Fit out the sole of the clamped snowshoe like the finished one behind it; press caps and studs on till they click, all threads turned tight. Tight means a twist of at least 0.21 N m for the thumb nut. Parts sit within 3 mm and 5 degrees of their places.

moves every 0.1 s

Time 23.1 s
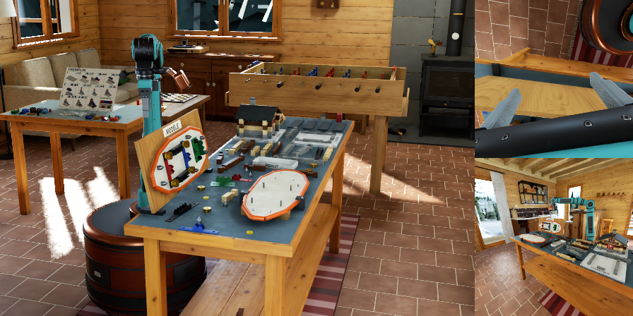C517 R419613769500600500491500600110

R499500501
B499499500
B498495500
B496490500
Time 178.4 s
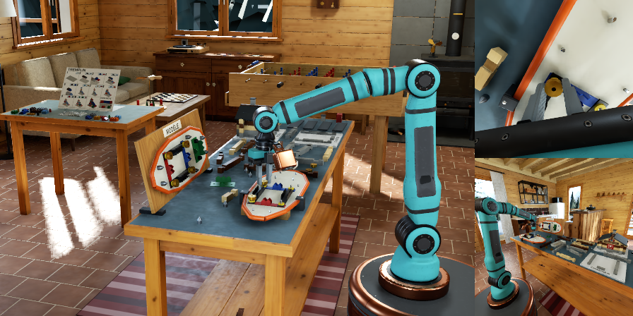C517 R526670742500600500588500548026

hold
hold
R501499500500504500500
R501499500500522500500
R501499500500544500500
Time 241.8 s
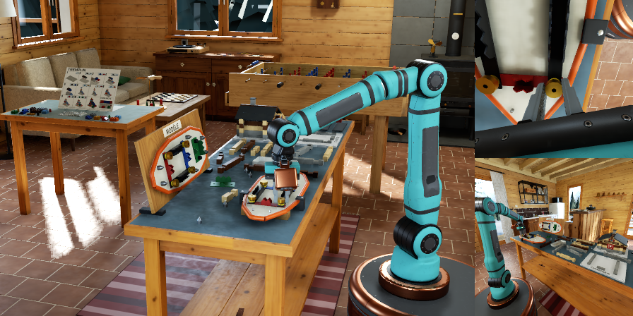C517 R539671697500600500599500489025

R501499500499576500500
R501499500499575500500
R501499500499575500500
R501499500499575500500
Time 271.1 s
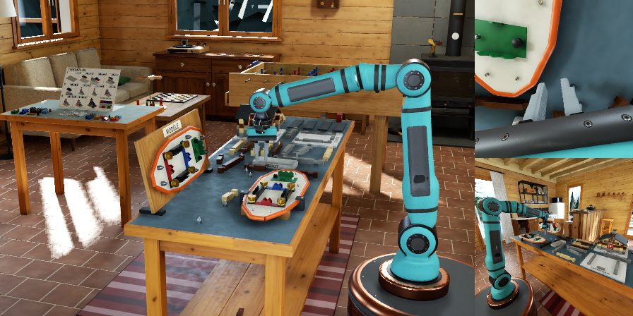C517 R524662787501600499401500489024

R471521540501486501500
R482525526501489501500
R490525514501492500500
R496518506
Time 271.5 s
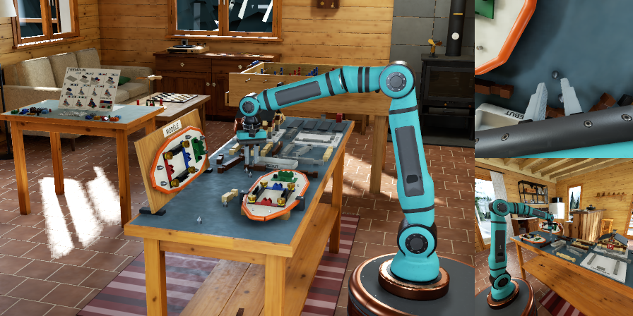C517 R516669798500600500403500474024

hold
hold
R501499499500500501500
hold
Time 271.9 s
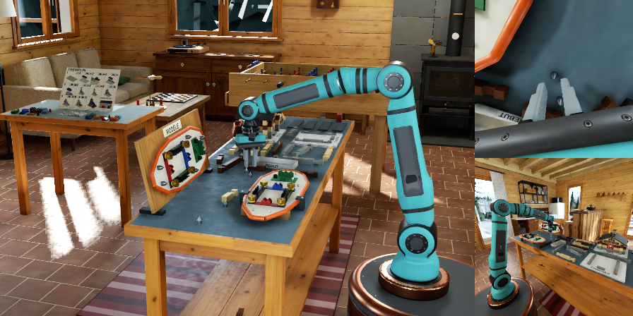C517 R515672799500600500404500473024

hold
R501510500
R500520500
R500528500
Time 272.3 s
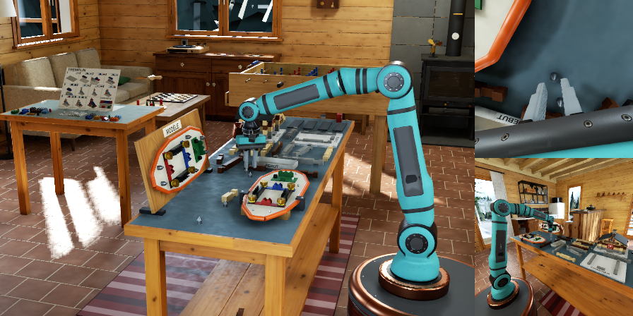C517 R515673799500600500404500473024

R500527499
R501519499
R501510499
hold
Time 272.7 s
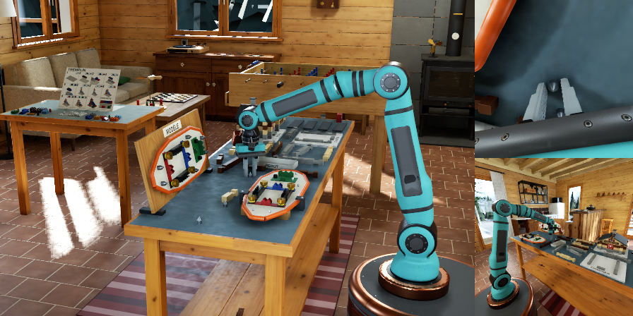C517 R515682799500600500404500473024

hold
hold
R501499499500500500476
hold
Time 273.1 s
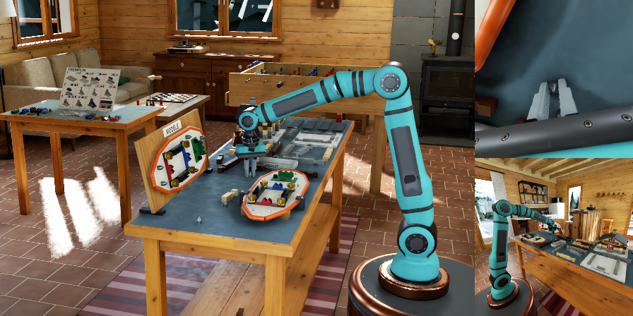C517 R515683799500600500404500473015

hold
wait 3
R501486499
R501473498500499500500
R502458494500495500500
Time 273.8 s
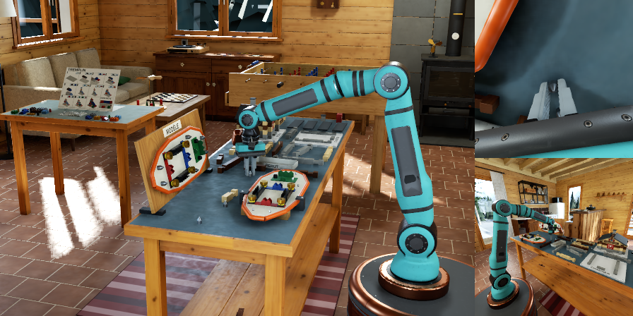C517 R515680799500600500404500473015

R504452489500490500500
R506454479500486500500
R509461468500484500500
R512472455500481500500
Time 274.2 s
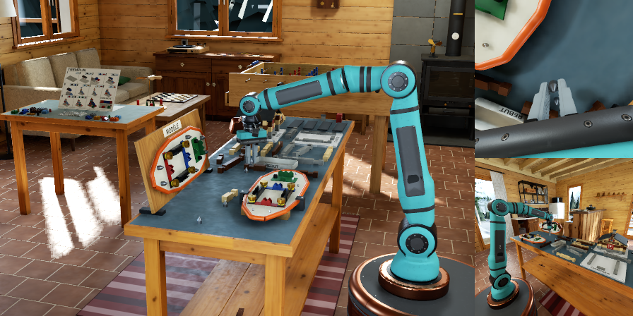C517 R516667795500600500407500463015

R515482444500478500500
R518490434500475500500
R520495428500474500500
R519500431499476500500
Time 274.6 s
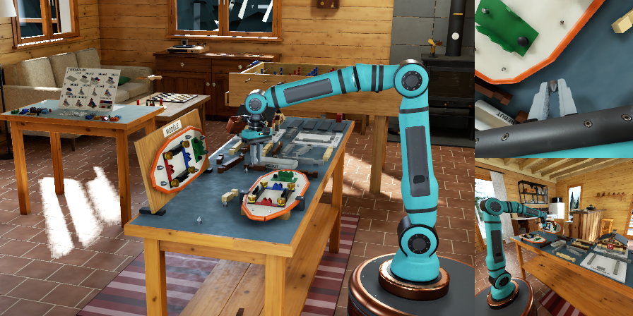C517 R520661777500600501419500441015

R517504438499479500500
R513508453499484500500
R509509467499489500500
R505508482
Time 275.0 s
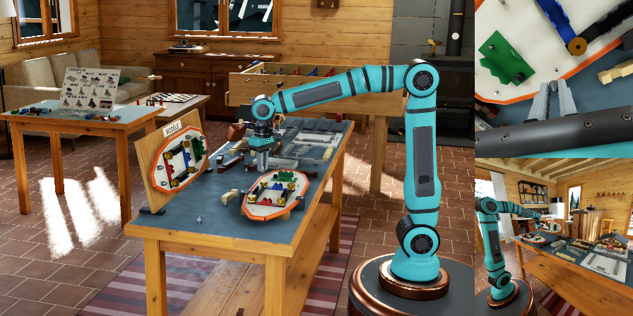C517 R526664757500600501436501423015

hold
hold
hold
hold
R501505500
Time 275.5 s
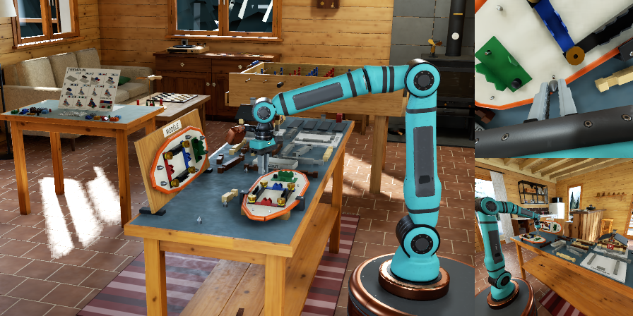C517 R526665755500600500437500422015

R501511500
R501517500
R501518500
R500514500
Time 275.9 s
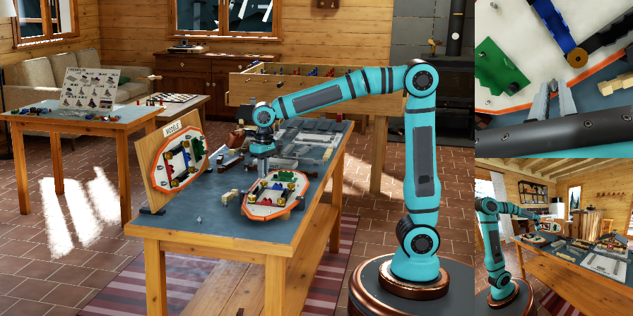C517 R526669755500600500437500422015

R500509500
R501507500
R501507500
R501508500
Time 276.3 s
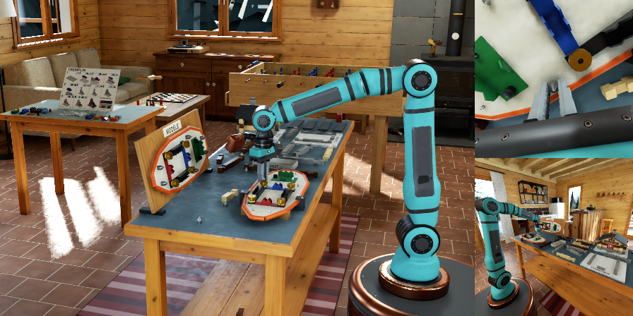C517 R526673755500600500437500422015

R501508500
R501509500
R501511500
R501512500
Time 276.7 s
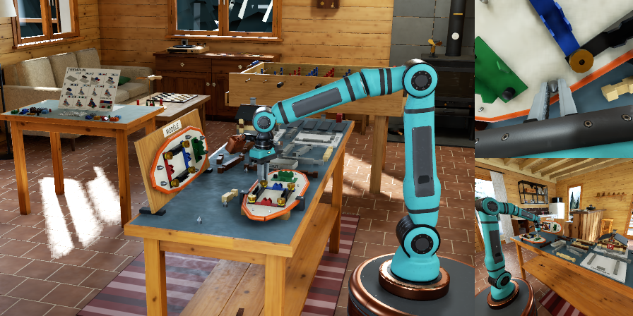C517 R526674755500600500437500422015

hold
hold
hold
R501504499
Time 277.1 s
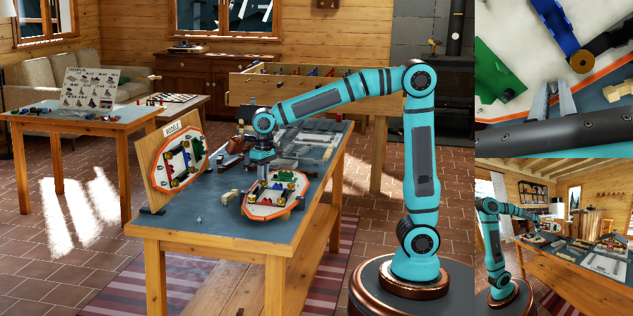C517 R526674755500600500437500422015

R501500499500500500510
R501500499500500500509
hold
R501499500
R501497500
R501486500
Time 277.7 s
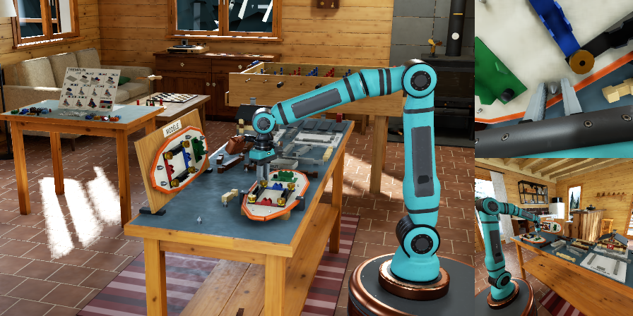C517 R526674755500600500437500422024

R501474499
R500474498
R499483496
hold
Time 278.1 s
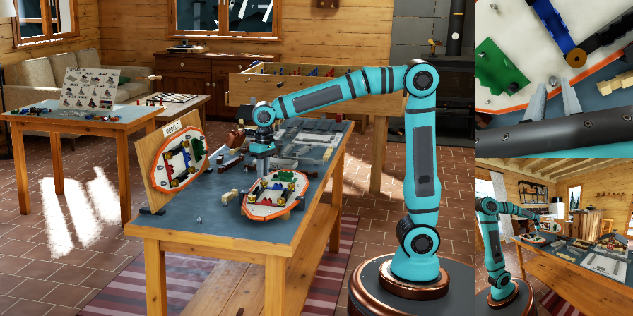C517 R526668755500600500437500422024

hold
hold
R501498499500500500476
hold
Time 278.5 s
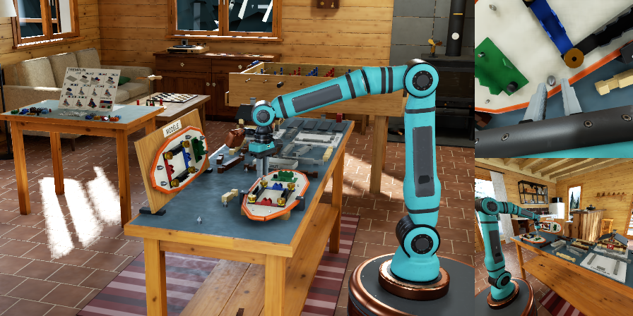C517 R526667754500600500437500422014

hold
R501499500
R501500500
R501502500
R501504500
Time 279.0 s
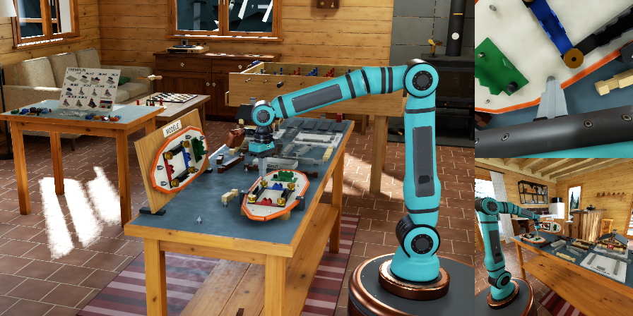C517 R526667754500600500437500422000

R501507500
R501509500
R501510500
R500514500
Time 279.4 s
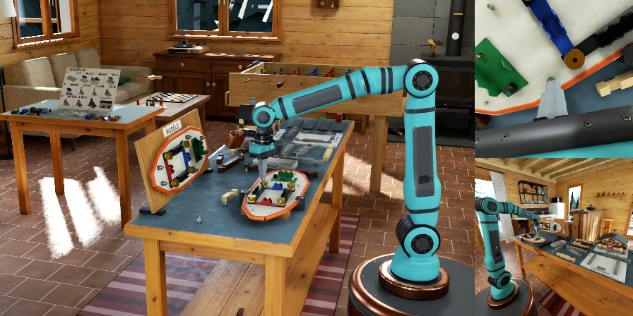C517 R526669754500600500437500422000

hold
R500514500
hold
hold
R501506500
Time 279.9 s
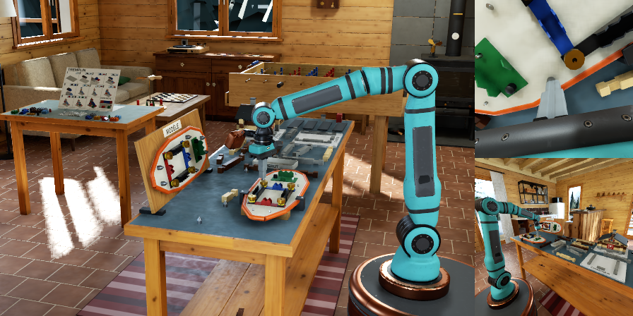C517 R526669754500600500437500422000

R501499500
R501489500
R501481501
R499476509500501501500
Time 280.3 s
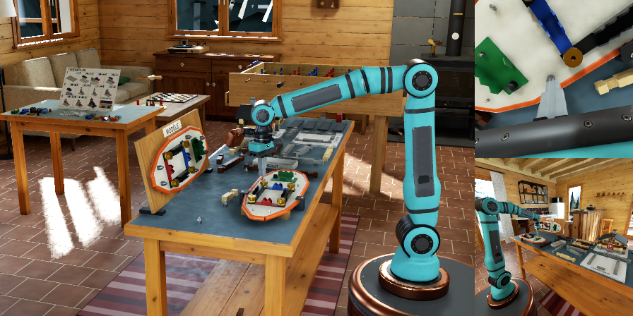C517 R525666754500600500437500422000

R497479519500503501500
R492486538500509501500
R488491554500515500500
R485495569500521500500
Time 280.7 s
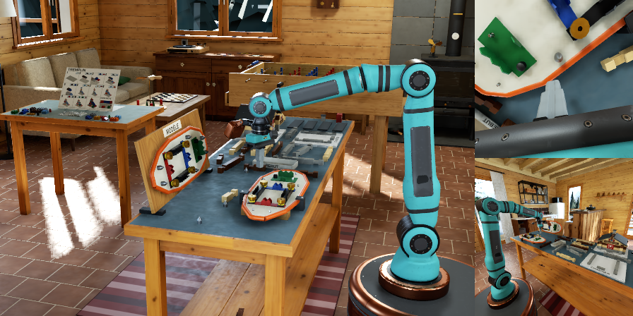C517 R523662764500600500431500427000

R483497577500525500524
R482499581500527500500
R482499581501528500500
R483502577501526500500
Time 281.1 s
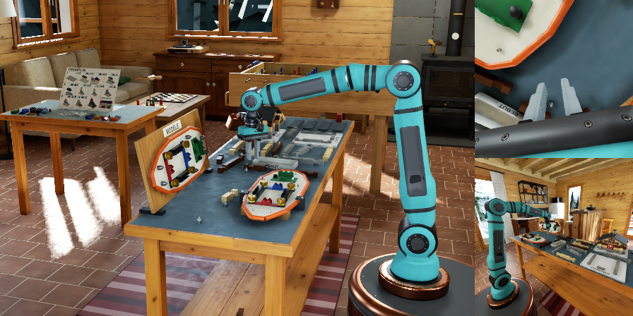C517 R516661792500600499412499453024

R485507570501524500500
R488515558501520500500
R490522545501517500500
R494525528501512500500
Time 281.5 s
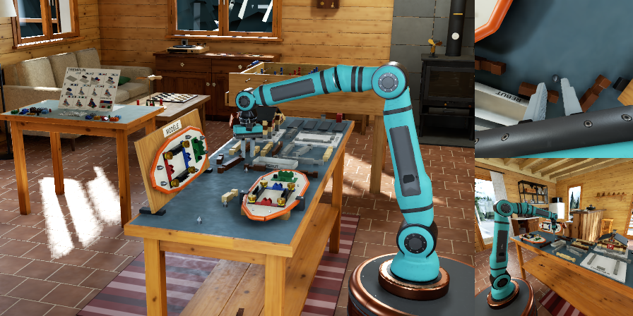C517 R512667810500600499403500474024

R497524516501509500500
R499516506
hold
R501502500
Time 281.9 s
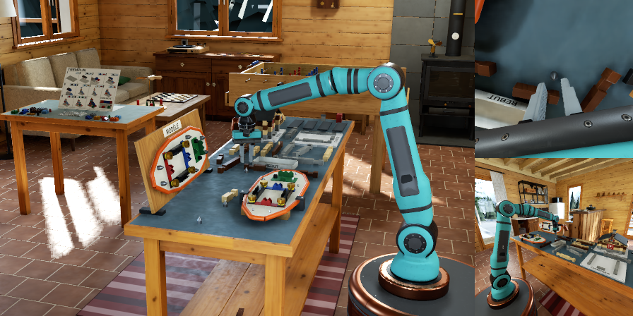C517 R511672813500600500402500480024

hold
hold
R501510499
R501520499
R500528499
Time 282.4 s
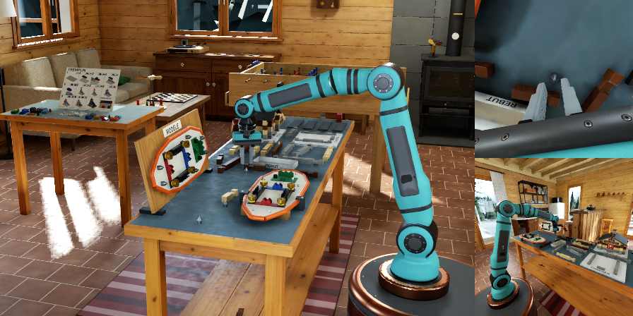C517 R511675813500600500402500480024

R500527499
R501519499
R501510499
hold
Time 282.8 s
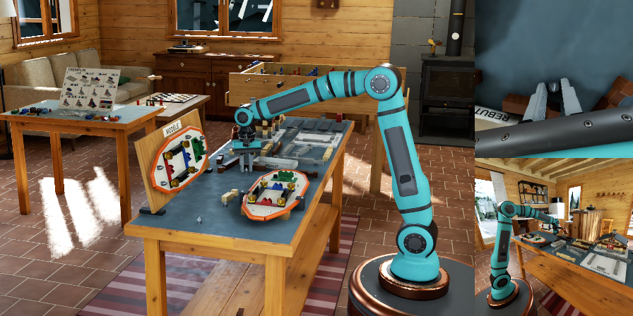C517 R511682813500600500402500479024

hold
hold
R501499500500500500476
hold
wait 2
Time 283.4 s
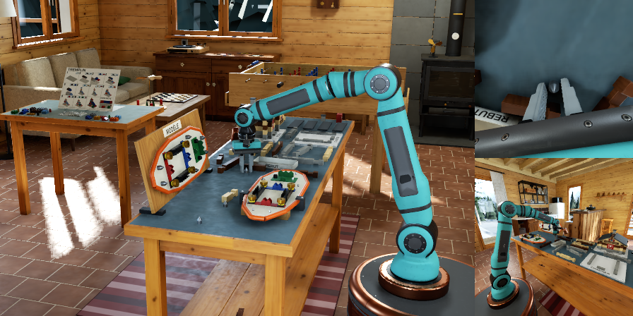C517 R511683813500600500402500479018

hold
hold
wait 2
R501486499
R502473498
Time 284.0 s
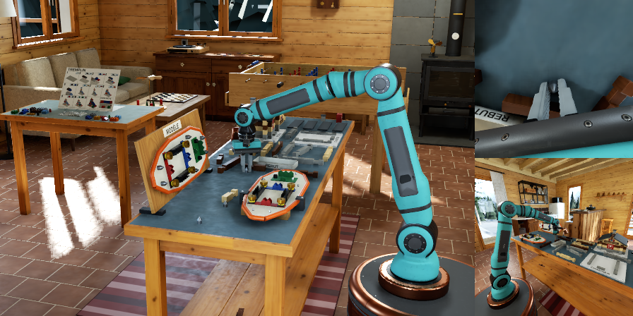C517 R511681813500600500402500479015

R505459496500501500500
R509452492
R516454486500502500500
R524460479500502500500
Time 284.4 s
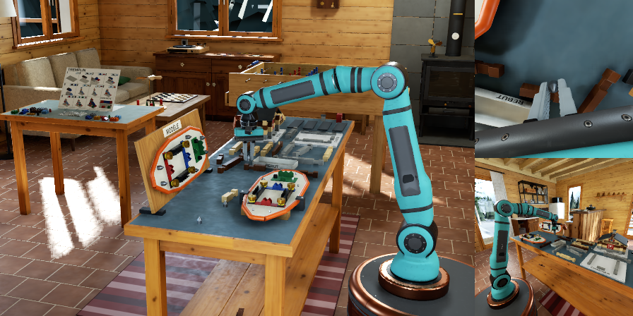C517 R514667811500600500402500481015

R533471471500503500500
R541481464
R550490456500503500500
R555496452500503500500
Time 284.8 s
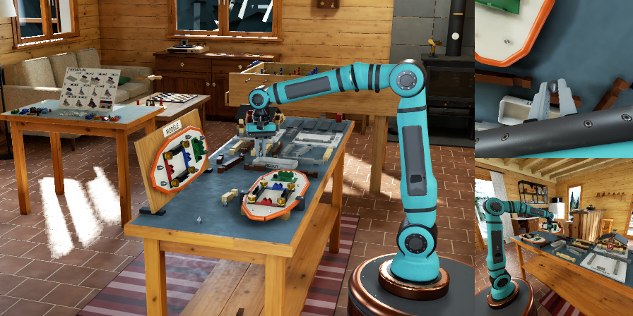C517 R527662799500600500401500484015

R554500453500503500500
R549503458
R537507469499502500500
R526509478
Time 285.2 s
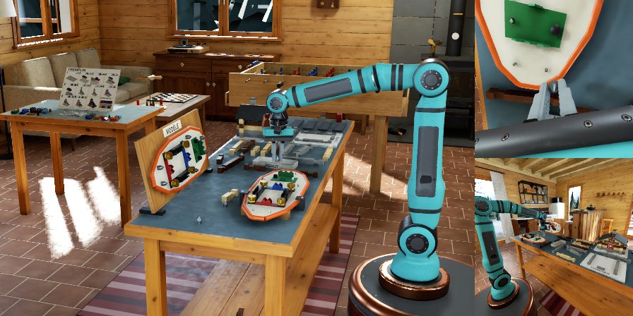C517 R542663787500600500401500487015

R514508488
hold
hold
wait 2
R501505499
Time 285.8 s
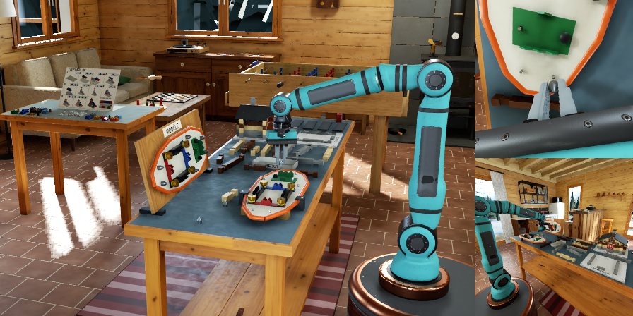C517 R544665785500600500401500487015

R501511500
R501517500
R501517500
R501514500
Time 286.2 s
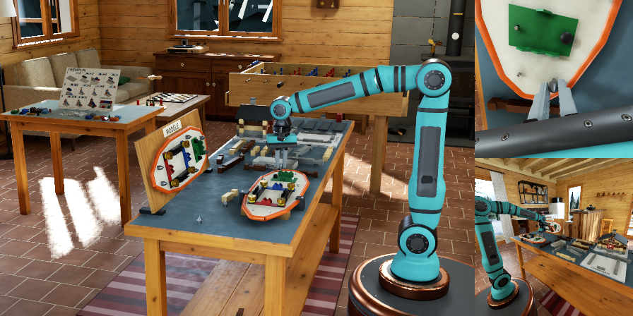C517 R544669785500600500401500487015

R501509499
R501507499
R501507499
hold
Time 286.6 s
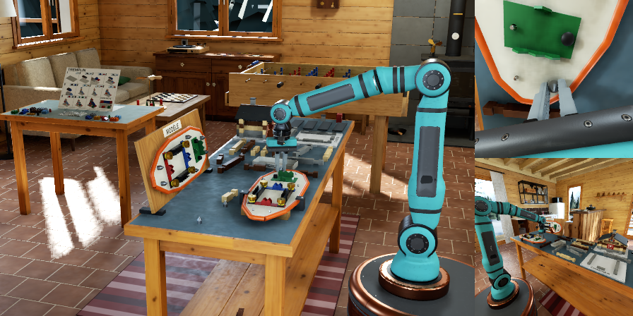C517 R544673785500600500401500487015

hold
hold
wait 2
R501500500500500500510
R501500500500500500509
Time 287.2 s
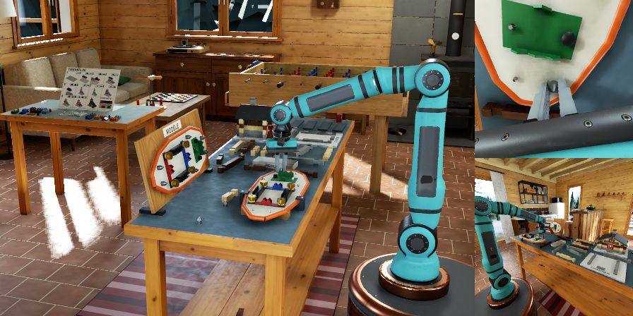C517 R544673785500600500401500487023

hold
hold
R501492499
R501481499
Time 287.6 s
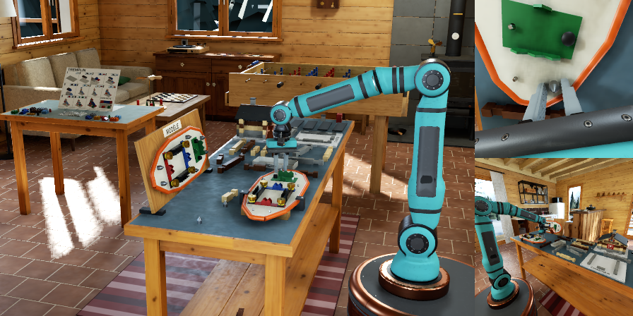C517 R544673785500600500401500487024

R500476499
R497481499
R496490499
hold
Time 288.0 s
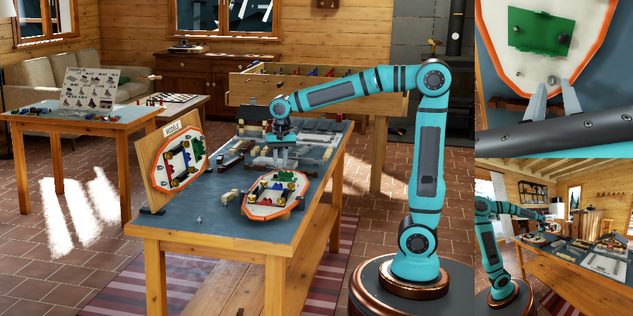C517 R543667785500600500401500487024

hold
hold
R501499499500500500476
hold
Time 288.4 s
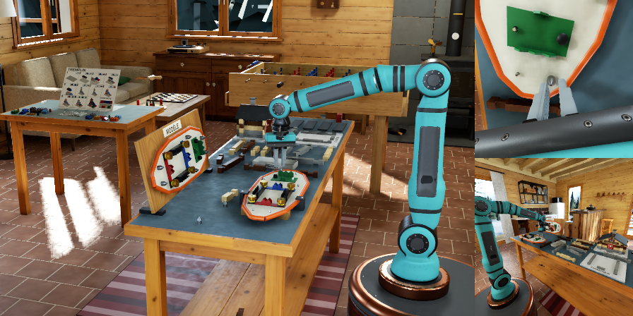C517 R543667784500600500401500487005

hold
hold
R501500500
R501503500
R501506500
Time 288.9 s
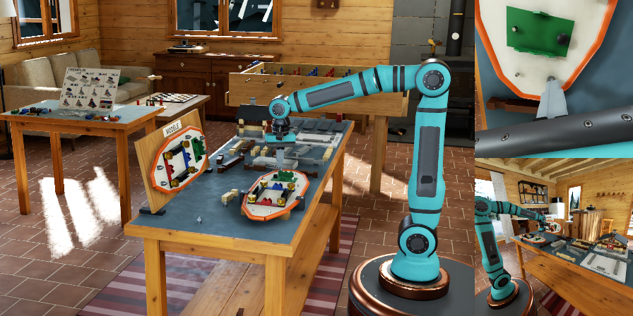C517 R543668784500600500401500487000

R501508499
R501509499
R501512499
R501514500
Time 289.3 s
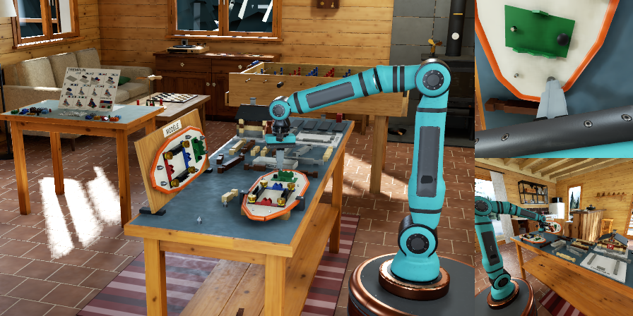C517 R543669784500600500401500487000

hold
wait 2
R501506499
R501498499
R501489499
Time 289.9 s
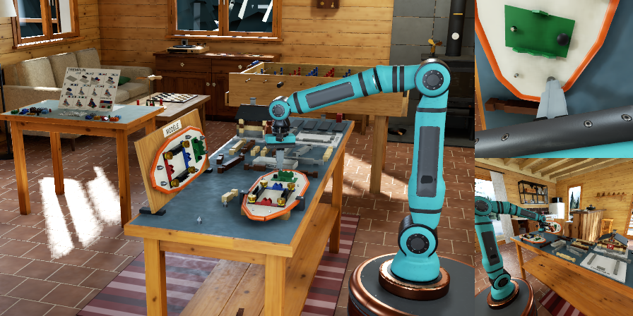C517 R543669784500600500401500487000

R500480501
R498476509500503501500
R493479520500507500500
R485486537500517500500
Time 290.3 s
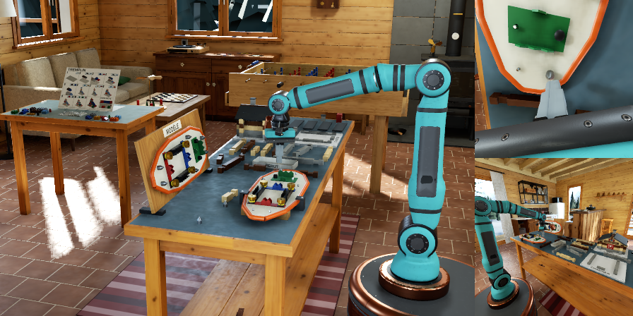C517 R542663787500600500401500490000

R477492553500526500500
R472495567500536500500
R469497575500542500520
R468498578501546500500
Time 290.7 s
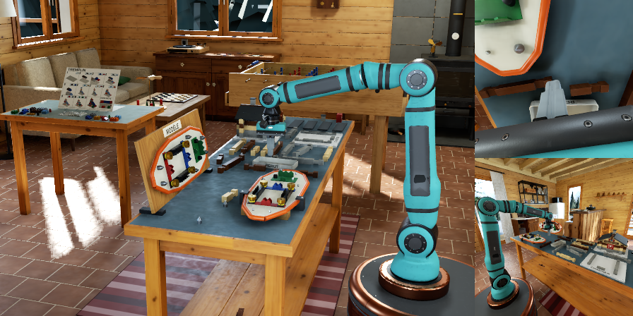C517 R534661805500600499403500524008

R468499579501549500500
R468499579501550500500
R467499579500551500500
R467499578500551500500
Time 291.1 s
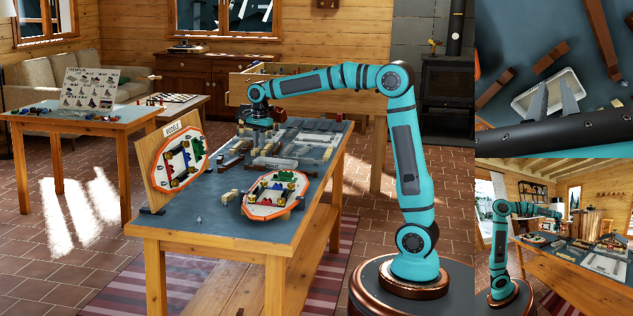C517 R523661831500600499430500571020

R467499577500550500500
R469502574501546500500
R472506568501541500500
R477514556501534500500
